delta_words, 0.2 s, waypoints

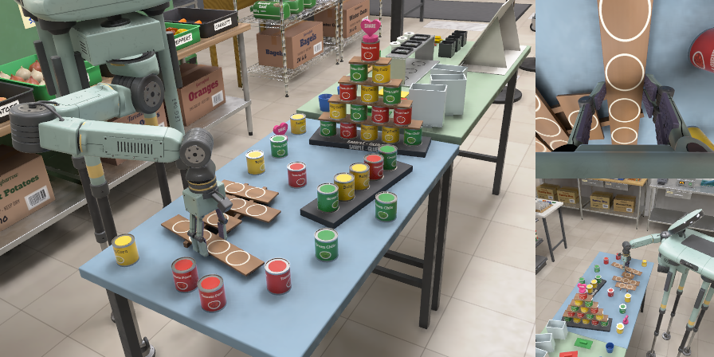R -193 740 1056, 0 100 0, -70 0 -71, 57. Base. Camera 769, -4 48 87, 100 8 0

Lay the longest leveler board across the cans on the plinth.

R up 2 close 10 B500500500
